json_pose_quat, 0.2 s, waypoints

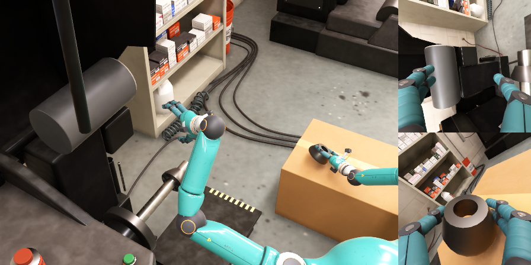R 876 -255 433, 97 17 -19, 1 -77 -64, 73, tips 0 -42 145, 12 46 146, -12 50 146. L 678 459 949, 78 37 -51, -46 -22 -86, 110, tips 0 64 146, 12 -63 147, -12 -63 147. Camera -408 598 1925, 71 -14 -69, -23 -97 -3
{"right": {"position": [0.876, -0.255, 0.433], "rotation": [0.274, -0.745, 0.204, -0.574], "gripper": 0.073, "thumb": [0.000, -0.042, 0.145], "index": [0.012, 0.046, 0.146], "middle": [-0.012, 0.050, 0.146]}, "left": {"position": [0.678, 0.459, 0.949], "rotation": [0.417, -0.734, 0.465, -0.266], "gripper": 0.110, "thumb": [0.000, 0.064, 0.146], "index": [0.012, -0.063, 0.147], "middle": [-0.012, -0.063, 0.147]}}

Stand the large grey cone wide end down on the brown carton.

{"right": {"position": [0.875, -0.250, 0.429], "rotation": [0.213, -0.762, 0.159, -0.591], "gripper": 0.058, "thumb": [0.000, -0.023, 0.142], "index": [0.012, 0.021, 0.143], "middle": [-0.012, 0.020, 0.143]}, "left": {"position": [0.676, 0.460, 0.950], "rotation": [0.417, -0.734, 0.464, -0.267], "index": [0.012, -0.062, 0.147]}}
